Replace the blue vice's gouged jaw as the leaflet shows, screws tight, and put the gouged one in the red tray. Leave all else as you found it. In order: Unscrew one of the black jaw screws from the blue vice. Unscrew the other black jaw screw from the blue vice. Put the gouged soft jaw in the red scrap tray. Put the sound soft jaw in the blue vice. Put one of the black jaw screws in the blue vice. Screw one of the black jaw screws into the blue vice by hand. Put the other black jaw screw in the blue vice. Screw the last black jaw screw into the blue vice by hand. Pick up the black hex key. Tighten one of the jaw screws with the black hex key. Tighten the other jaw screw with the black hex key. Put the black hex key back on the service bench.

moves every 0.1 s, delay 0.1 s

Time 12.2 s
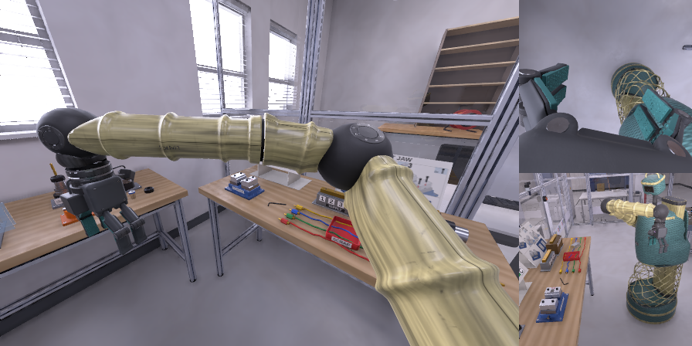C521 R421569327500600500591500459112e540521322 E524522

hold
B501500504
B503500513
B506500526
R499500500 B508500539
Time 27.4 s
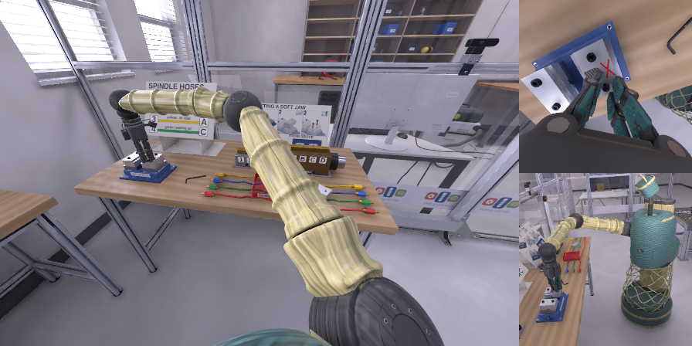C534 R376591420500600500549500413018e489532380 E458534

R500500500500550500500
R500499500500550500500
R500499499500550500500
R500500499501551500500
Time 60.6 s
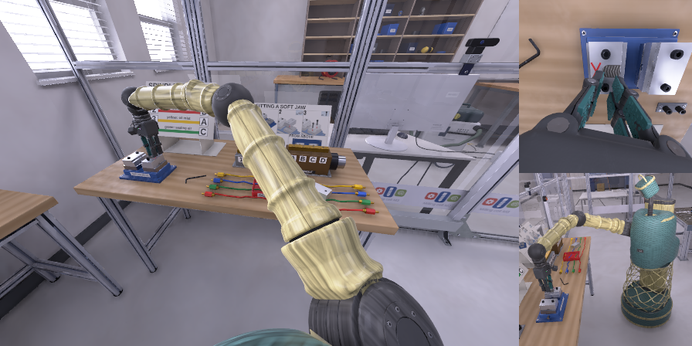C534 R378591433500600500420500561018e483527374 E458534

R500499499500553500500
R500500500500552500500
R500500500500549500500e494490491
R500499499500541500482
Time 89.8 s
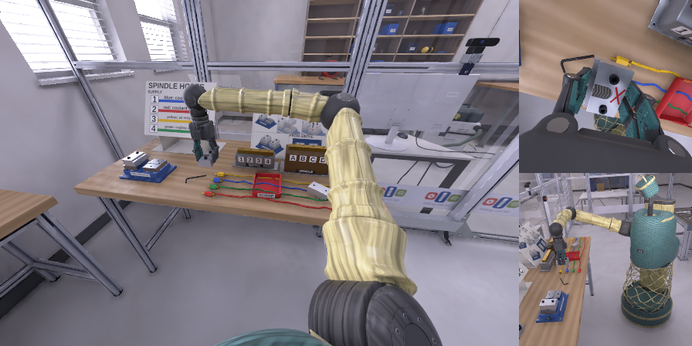C534 R452588412500600501599501487056e570538388 E458534

R562508487
R562508486499499499500
R561507487
R560507487
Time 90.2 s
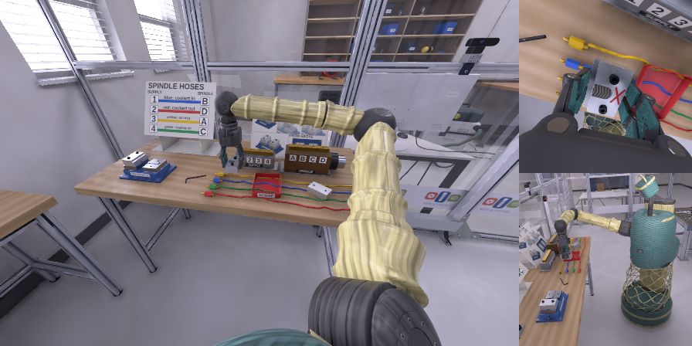C534 R479592406500600501599500489056e596549382 E458534

R560508487499499499500
R557509488
R547509490
R536508492500499499500
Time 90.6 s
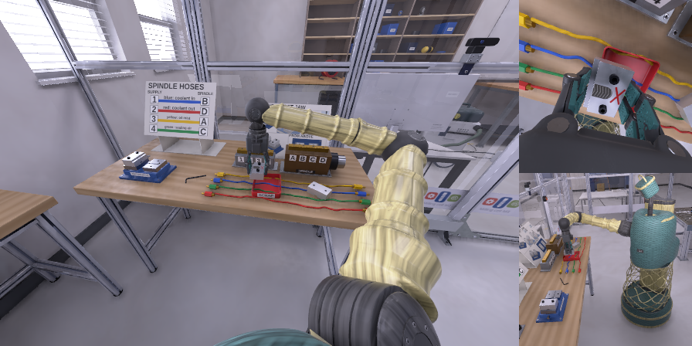C534 R504597402499600500599501490056e617564371 E458534

R522507494
R512505497
hold
R501499499
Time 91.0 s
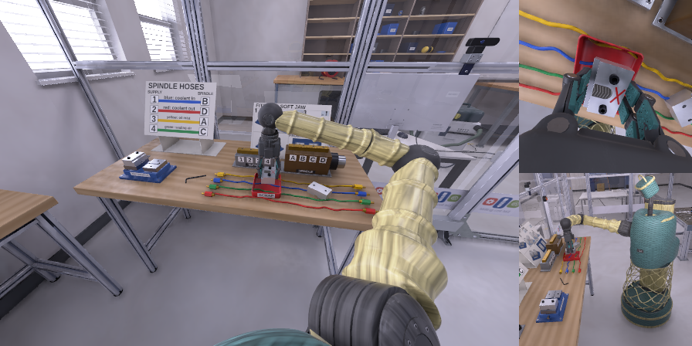C534 R511599400500600500600500490056e623569368 E458534

hold
hold
hold
R498500498
R497503496
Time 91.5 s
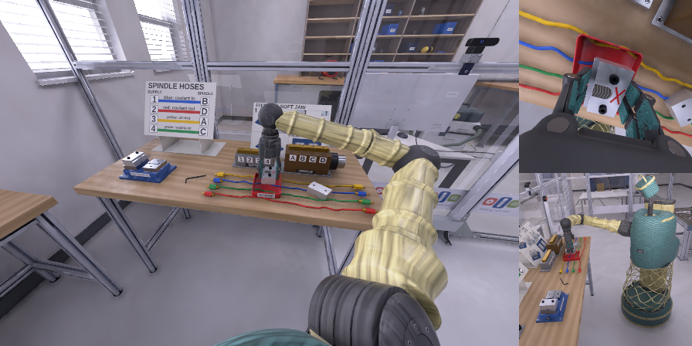C534 R511600400500600500600500490056e623569368 E458534

R497509496
R497513497
R498516498
R499516498
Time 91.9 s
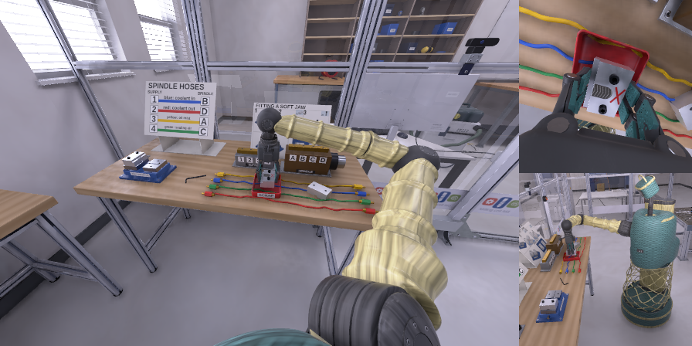C534 R509605399500600500600500490056e623570368 E458534

R500513499
R500509499
R500505499
hold
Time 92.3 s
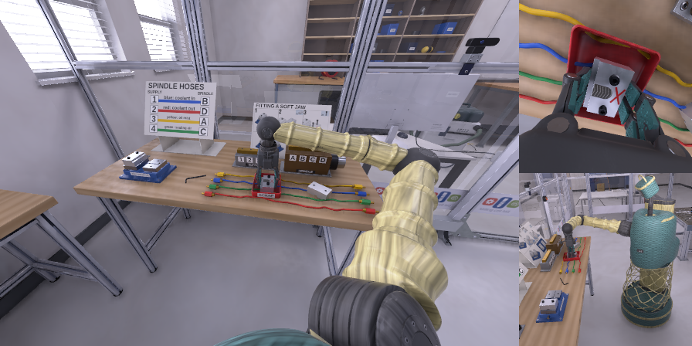C534 R510611399500600500600500490056e624572367 E458534

R499500500
hold
hold
R500498500
hold
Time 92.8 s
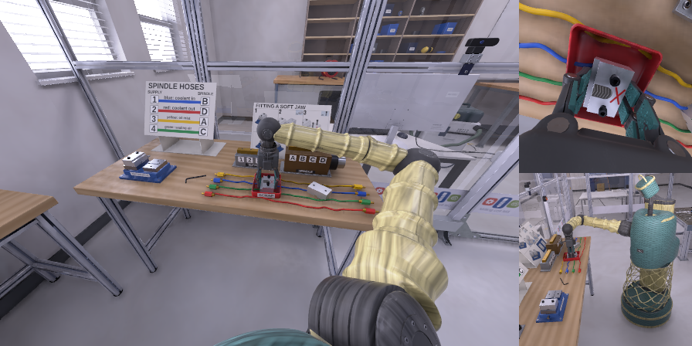C534 R510611399500600500600500490056e624571367 E458534

hold
hold
R499500499500500500510
hold
hold
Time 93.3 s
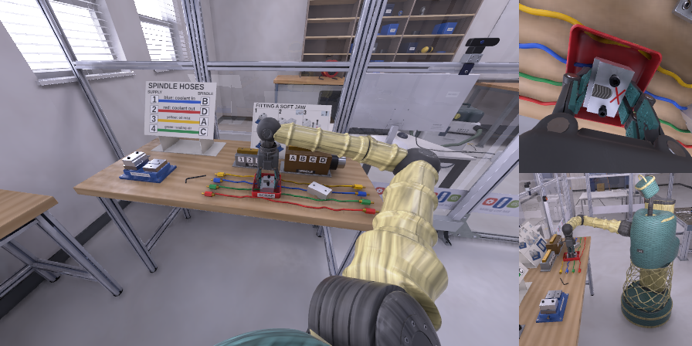C534 R509611399500600500600500490065e624571367 E458534

hold
hold
R500497499
R500494499
R500488499
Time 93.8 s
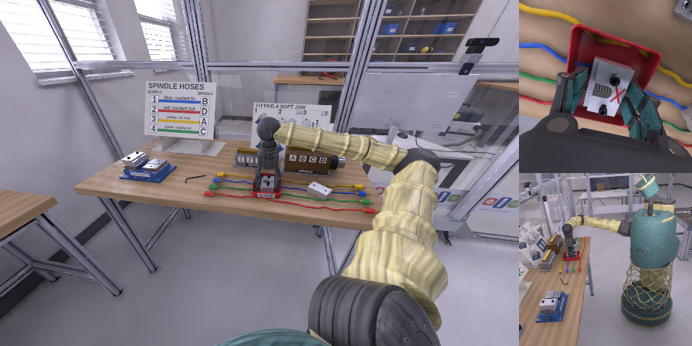C534 R510610399500600500600500490066e624571367 E458534

R499482500
R500476499500502500500
R502473499500504500500
R506474499500511500500
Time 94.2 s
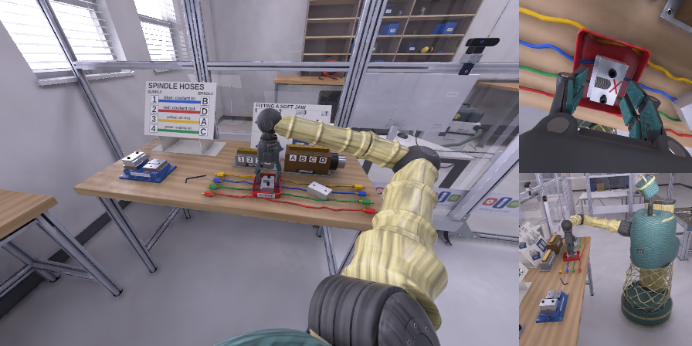C534 R510600399500600500599500487066e623569368 E458534

R509480498500519500500
R514486497500529500500
R520492497500537500500
R523496497500543500500
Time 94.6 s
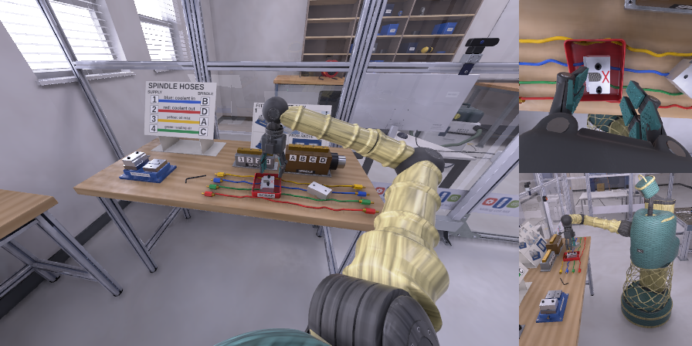C534 R516593398500600501585501447066e626572365 E458534

R524498496499546499536
R524499495499547499500
R524499496500547500500
R524499496500548500500
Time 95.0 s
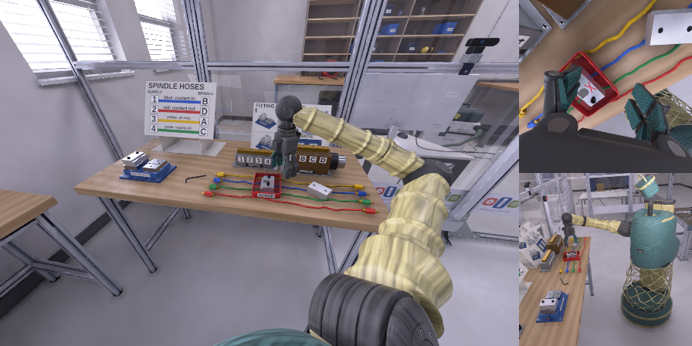C534 R528593396499600500529500404101e633581359 E458534

R524499496500548499500
R520499496500540499500
R516499497500531499500e509508490
R514499498500527499500e509502490
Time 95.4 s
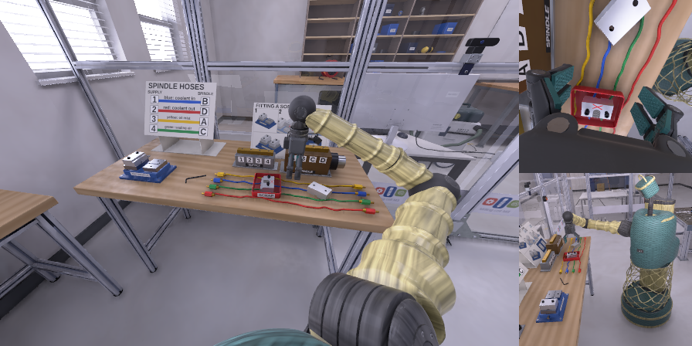C534 R537593395499600500467500406102e637587354 E458534

R514499497500527499500e508500490
R515499496500531500500e512500486
R517499497500534500500e512499485
R520499497500538500500e514499482
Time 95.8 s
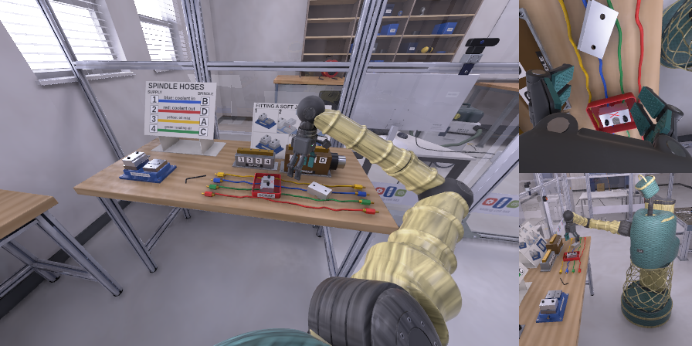C534 R544593394500600500427500431102e642587348 E458534

R522499496500543500500e515501480
R524499495500546500500e513500480
R525499496500548499500e515499478
R524499496500547499500e513497479
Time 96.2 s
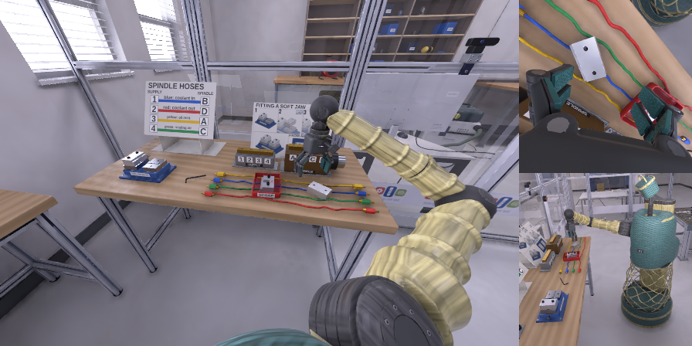C534 R555592392500600500400500495102e648587338 E458534

R522500496500545500500e512502480
R519501497500541500500e511504482
R516503497500534500500e508503485
R511504498500525500500e507499487
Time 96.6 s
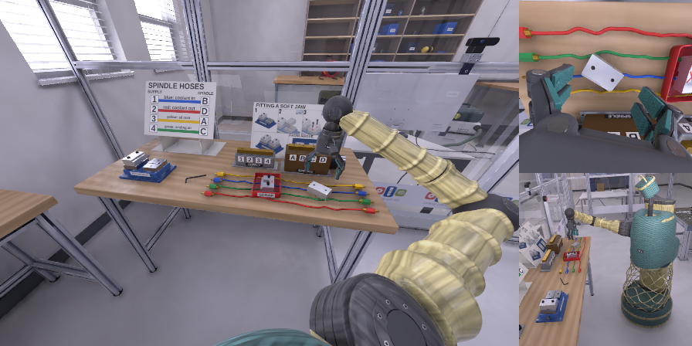C534 R564592391499600500416499555102e653588330 E458534

R505504499500516499500e505491491
R502503499500509499500e503490494
R500500499500503500500
hold
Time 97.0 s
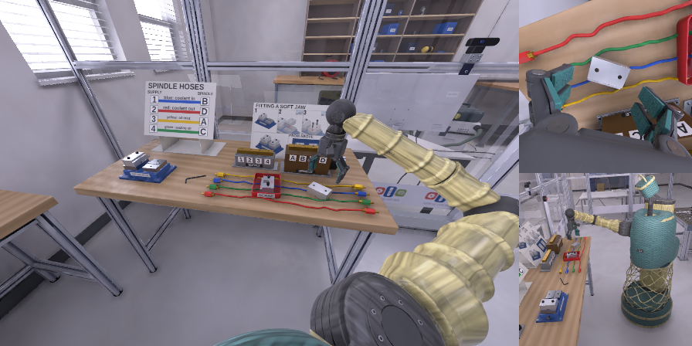C534 R565594391500600500426500568102e655585327 E458534

hold
hold
R498503499500500500494
R497508499e502493496
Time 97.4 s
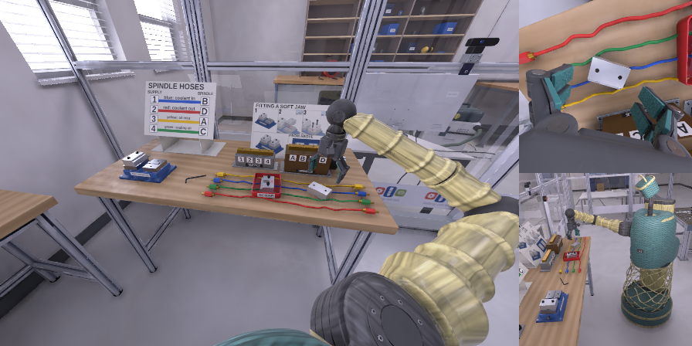C534 R565595391500600500426500567102e655586327 E458534

R497514499e504488492
R496519498e505494491
R496524498e504500492
R498526499e504499491
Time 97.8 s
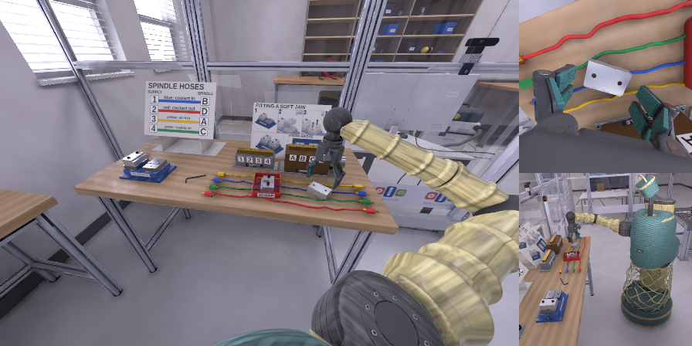C534 R564603390500600500426500567096e657582324 E458534

R499523500e503500493
R499518499
R499513499
R499507499
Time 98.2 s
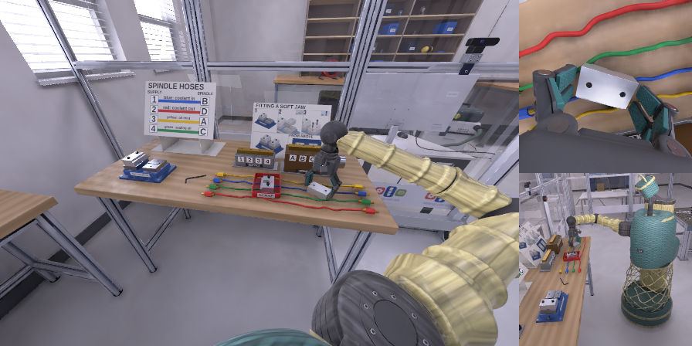C534 R564612390500600500426500567096e658583321 E458534

R499503499
hold
hold
R500499500500500500460
R500499500500500500460
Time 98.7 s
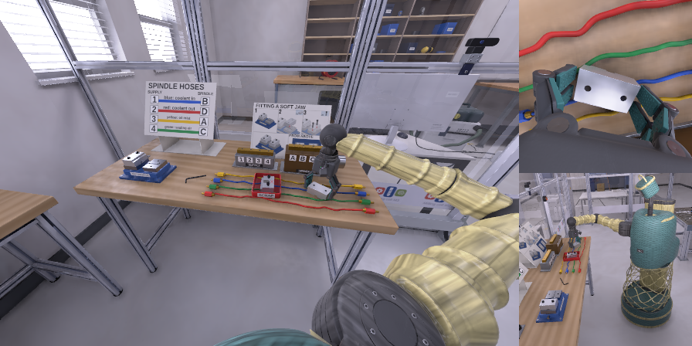C534 R564613390500600500426500567096e658583321 E458534

R500500499500500500460
R500500499500500500460
R499500499500500500490
R499500500500500500490
R500500500500500500490
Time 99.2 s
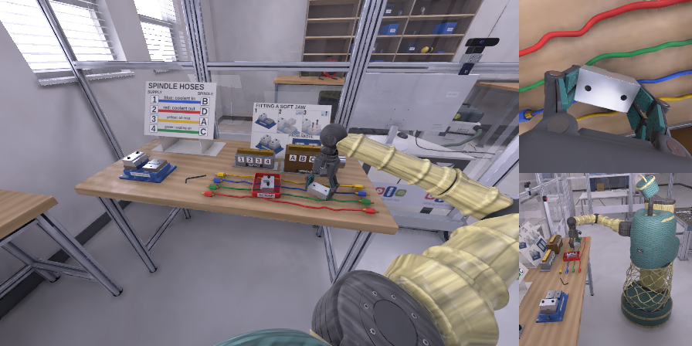C534 R564613390500600500426500567083e658583321 E458534

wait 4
R499496500
R498492500
R494485500500499500500
R487480501500496500500
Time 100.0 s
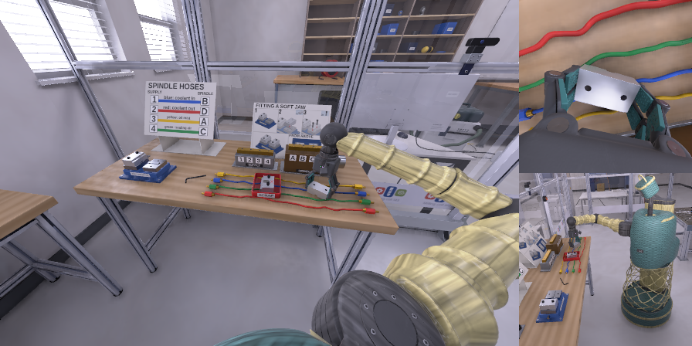C534 R563611390500600500426500567083e657583322 E458534

R475476504500492500500
R464475506500489500500
R452478508500485499500
R444481510500482499500
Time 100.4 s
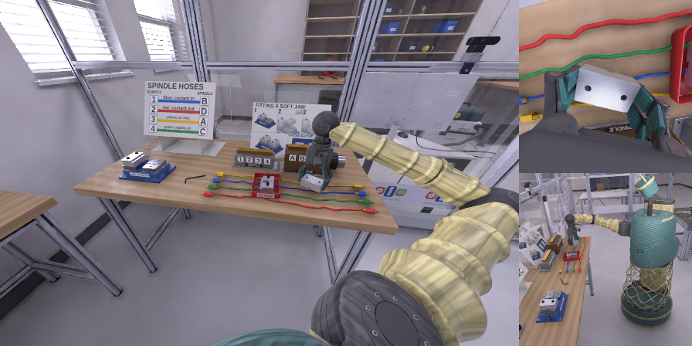C534 R550602392500600500417500556083e647581339 E458534

R440485510500481500500
R439488510501481501500
R438490510501481501500
R437492511500480500500
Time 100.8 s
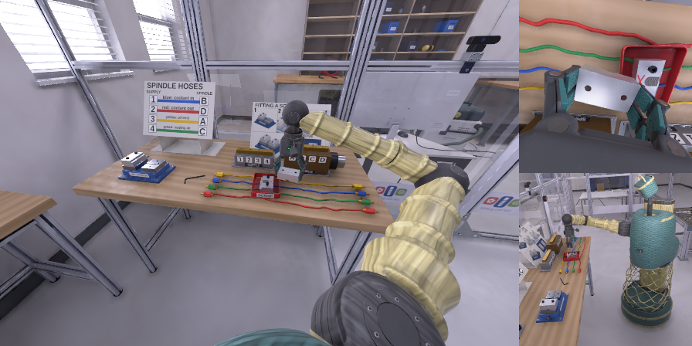C534 R524596397500600500405500530083e627576362 E458534

R438493512500480500500
R439493512501481501500e451493537
R441494513501481501500e449496534
R441495514500481501500
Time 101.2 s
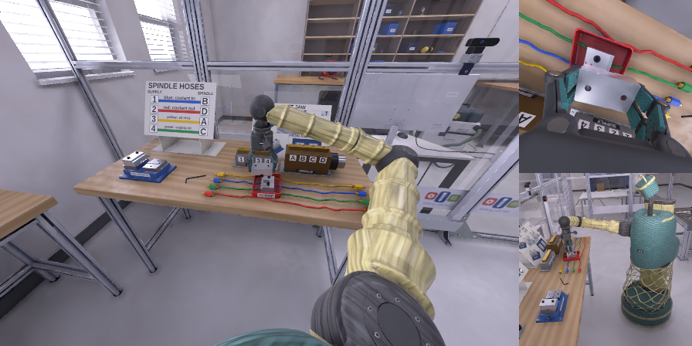C534 R497593403501600500400501500083e605572381 E458534

R440494513500481501500
R439492511501481501500
R438493511501480501500e447480519
R439493512501480501500e448470514
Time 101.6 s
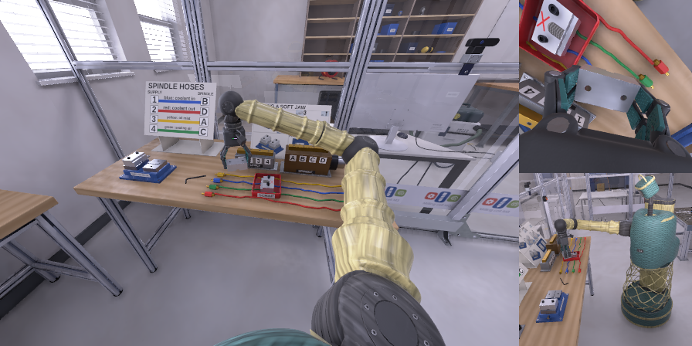C534 R470591408500600499405500470083e580566392 E458534

R439491512501481501500e446476512
R439491512501481501500e442486511
R439494513501481501500e444479506
R440494513501481501500
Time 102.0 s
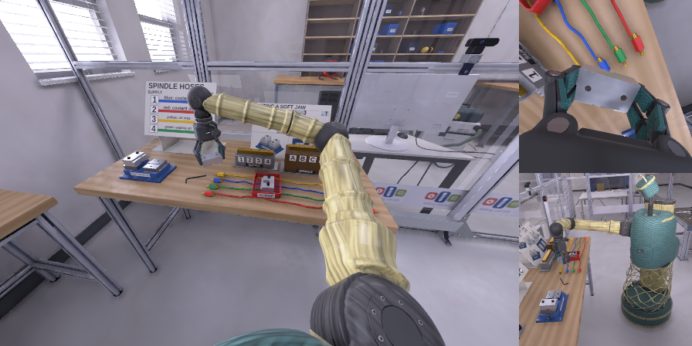C534 R442588414501600499418500443083e554556396 E458534

R440491512501481501500
R439492512501481501500
R439494513501480501500
R439494513501481501500
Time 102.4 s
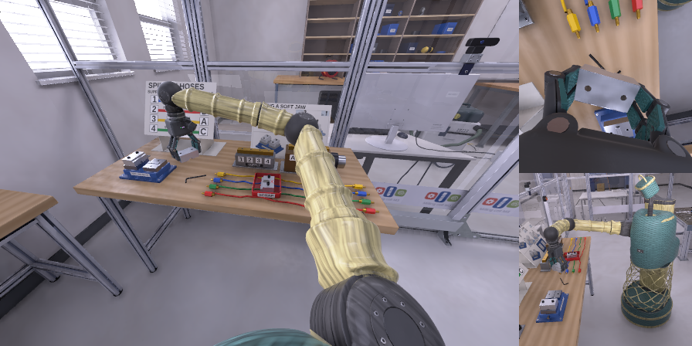C534 R415585419501600499439499421083e526551395 E458534

R439494513502481501500e436497489
R441497512502481501500e436500486
R448502511501482501500
R457507510501484501500
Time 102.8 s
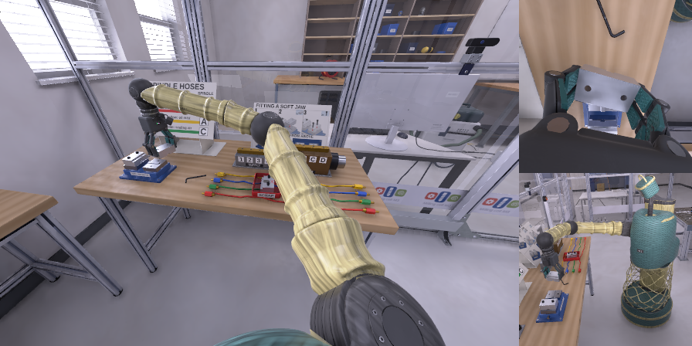C534 R388584424501600499465499406083e498551389 E458534

R470512508502488501500
R481516505502491501500
R492516504501494501500
R499514503
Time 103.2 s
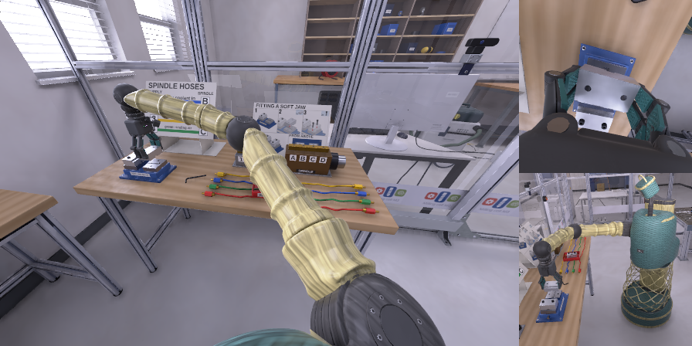C534 R376590426500600500482500402083e487554386 E458534

R502508502
R501504500500500500500
hold
hold
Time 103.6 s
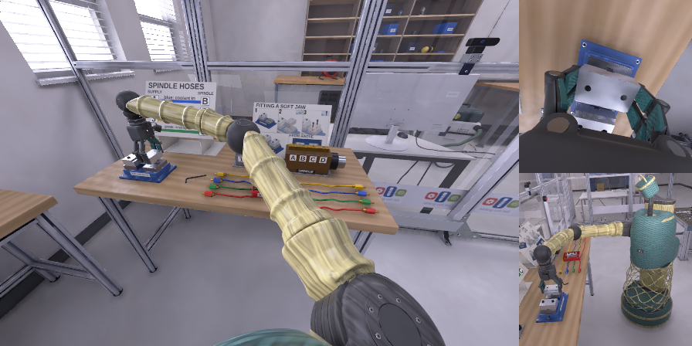C534 R376594427500600500483500401083e488555386 E458534

hold
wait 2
R501500500
R501502500
R500504499
